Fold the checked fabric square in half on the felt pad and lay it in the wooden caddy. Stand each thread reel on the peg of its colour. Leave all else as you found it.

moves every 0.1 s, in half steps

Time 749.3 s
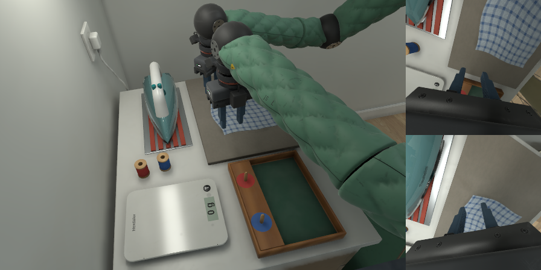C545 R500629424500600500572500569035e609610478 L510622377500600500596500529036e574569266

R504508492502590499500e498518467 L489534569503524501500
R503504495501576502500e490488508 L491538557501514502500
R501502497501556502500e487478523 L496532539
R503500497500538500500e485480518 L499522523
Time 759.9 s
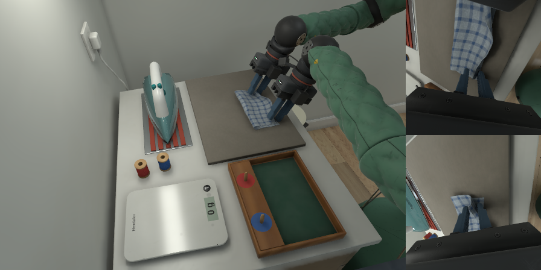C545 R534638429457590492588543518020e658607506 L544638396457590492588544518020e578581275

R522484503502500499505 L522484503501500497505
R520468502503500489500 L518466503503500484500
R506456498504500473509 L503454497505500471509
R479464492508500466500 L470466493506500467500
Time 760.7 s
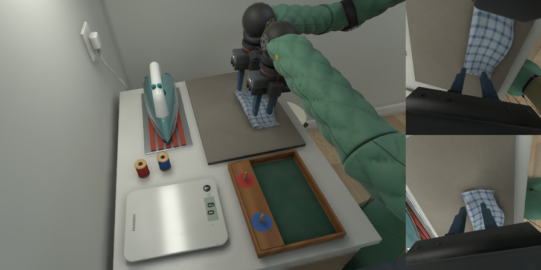C545 R527631427489599498597511519033e630605499 L534631395490599498598511519033e577579276

R474494492505500482500e428470492 L468496493503500484500
R491494497e460478498 L488496495502500493500
hold
L504496499
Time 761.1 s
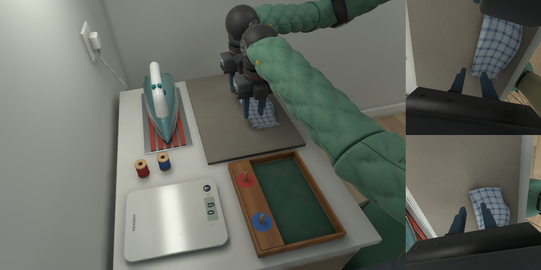C545 R521631426500600500598500520033e621600499 L528631394500600500598500520033e577578277

hold
hold
hold
hold
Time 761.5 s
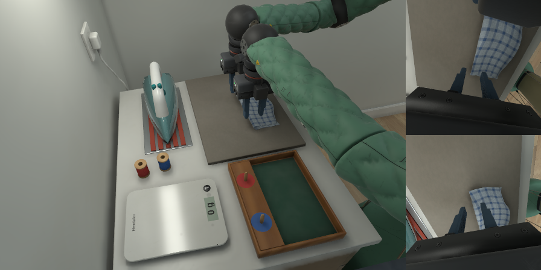C545 R521631426500600500598500520033e621601499 L528631394500600500598500520033e577578277

hold
R502496499
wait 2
R501498497
R502502499 L501502497
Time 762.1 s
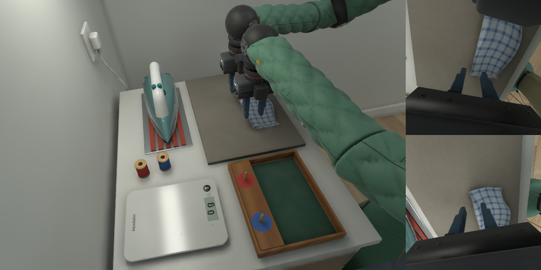C545 R521631426500600500598500520033e621601499 L528631394500600500598500520033e577578277

R502510506 L503510497
R501522510500502500500 L503524497500502500500
R502534512 L503536497
R503536510 L503536497
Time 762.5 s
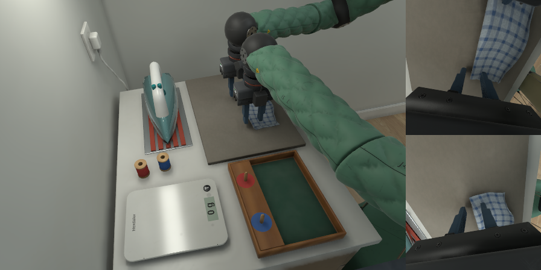C545 R521637428500600500598500519033e623601499 L528637394500600500598500519033e578580277

R504530505 L503530497
R502520499 L503518497
R501510497500500500503 L504510499
R501508497 L502508499501502502503
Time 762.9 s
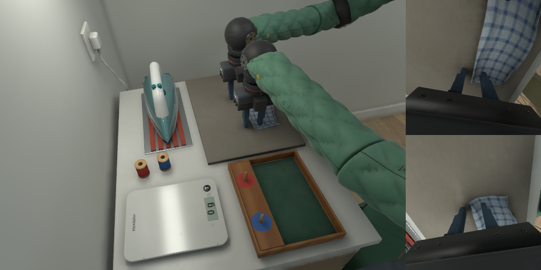C545 R521640429500600500598500519036e624602499 L528640394500600500598500519033e579582278

R502506499 L501506497500502500503
R504504499501500502492 L504504499500500500495
R506502498 L506502500
R508502499498500501485 L508502499501500502490
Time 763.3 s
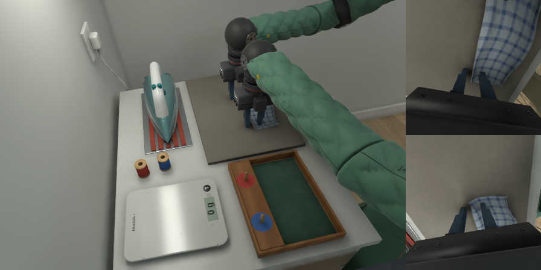C545 R521640429500600501598500519033e624602499 L529640394500600500598500518028e579582278

R510502499498500501500 L508502498
R508500499501500502493 L508502498501500502493
R508500499 L508502499
R508502499500500500494 L508502499500500500495
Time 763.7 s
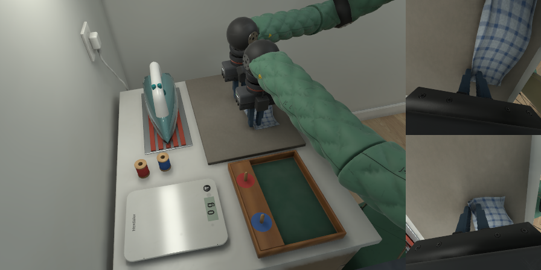C545 R522640429500600501598500519014e625602500 L530640394500600500598500518013e579583277

R511502501 L510500499
R511500501 L508502499
R511502501 L510502499
hold
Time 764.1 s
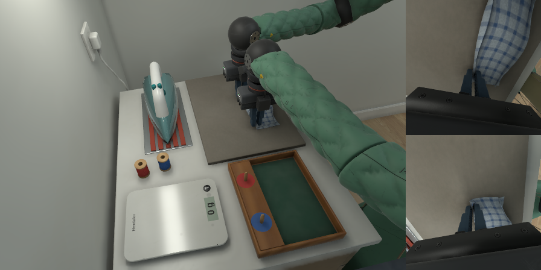C545 R523640429500600500598500519007e626601501 L531640394500600500598500518008e579583277

R506500500
hold
hold
hold
R507490496 L509490495
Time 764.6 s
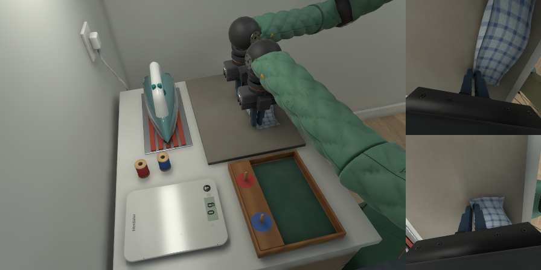C545 R524640429500600500598500519007e626601501 L531640394500600500598500518008e579583277

R512474492e485480513 L514476491
R520446485501500502495e477462526 L520448485500500500495
R529424478e471448533 L526426477500500500493
R536414463e462448527 L534414462
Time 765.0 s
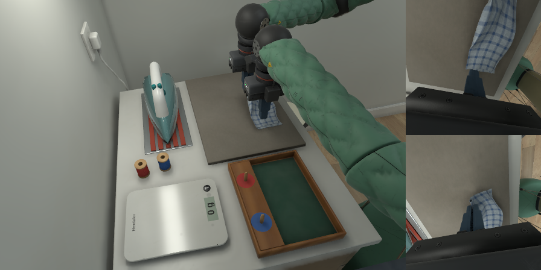C545 R528628426499600501598501519002e623594507 L536629391500600500598500518000e579581273

R530426463499502498500e460454519 L531428460
R515462476e475476506 L515464476
R504490492 L504492494
hold
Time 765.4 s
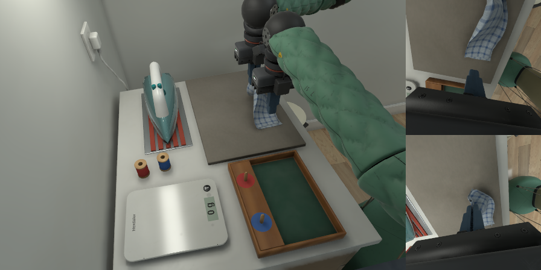C545 R531621421500600500598500518002e619587510 L538622386500600500598500518000e578578267

R503498501 L503498501
hold
hold
L503496497
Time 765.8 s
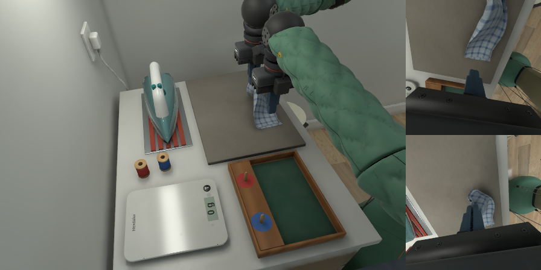C545 R531621421500600500598500518002e619587510 L538622387500600500598500518000e578578267

hold
hold
hold
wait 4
R499504504 L496506506500500500510
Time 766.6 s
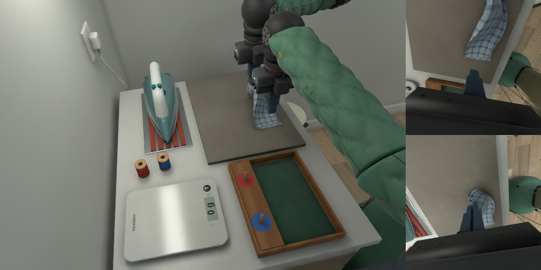C545 R531621422500600500598500518002e619587510 L538622387500600500598500518000e578578267

R497510509 L488516514500500500526
R495518516 L480526523
R492522520 L476532529501500502535
R492520515 L479528526
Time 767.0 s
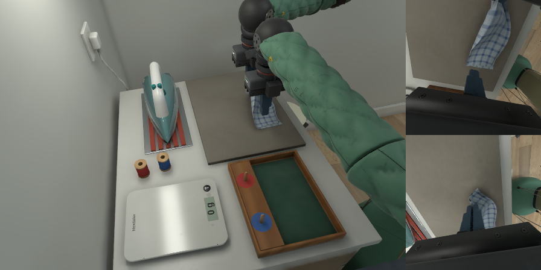C545 R529626425500600500598500518002e620587511 L534628391500600500598500518000e578579273

R495514510 L486518515
R499504504501498502500 L494506506
L500500500
hold
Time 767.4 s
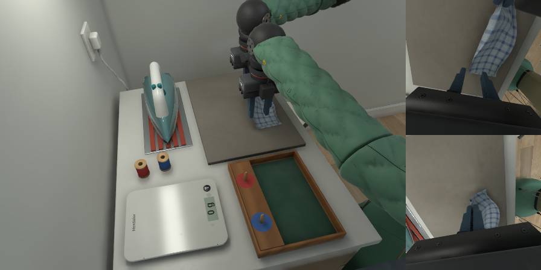C545 R528628427500600501598500519002e621586511 L532630394500600500598500518035e578580276

hold
L502498499
hold
hold
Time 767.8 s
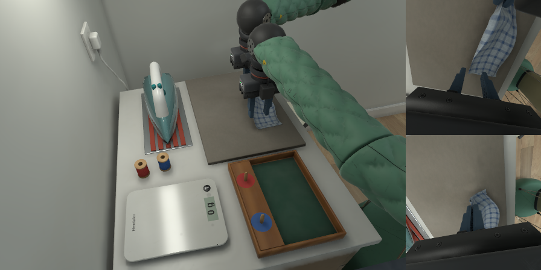C545 R528628427500600501598500519002e621586511 L532631394500600500598500518035e578580276

hold
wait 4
L502502499
L500512500
L500524500
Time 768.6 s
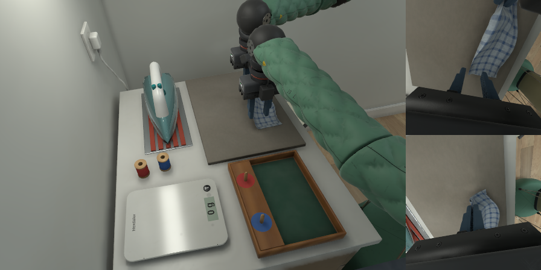C545 R529628427500600501598500519002e621586511 L532632394500600500598500518035e578580276

L500536500
L500538500500500500500
L499532498
L501518497
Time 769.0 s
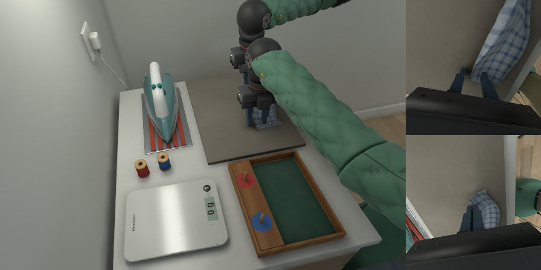C545 R528628427500600501598500519002e621586511 L531640394500600500598500518035e580583277

L504508499
hold
R502496499
L504504499500500500493
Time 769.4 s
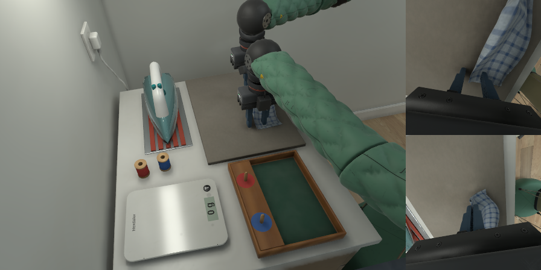C545 R529628427500600501598500519002e621586511 L531640394500600500598500518035e580583277

L506502500
L508502499501500502486
L508502499
L508502499501500502491
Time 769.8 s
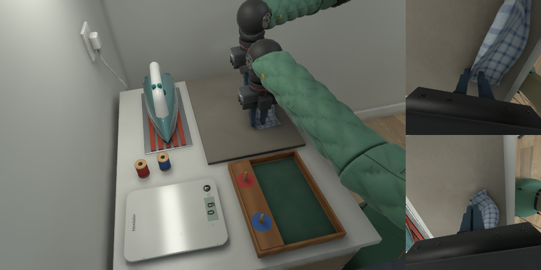C545 R529628427500600500598500519002e621586511 L532640394500600500598500518020e580584277

L510502499
L508502499500500500495
L510502499
L508502499500500500495
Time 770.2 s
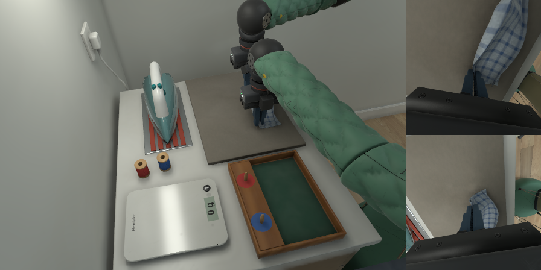C545 R529628427500600501598500519002e621586511 L533640394500600500598500518005e580584277

L510502499
hold
hold
L506504500
hold
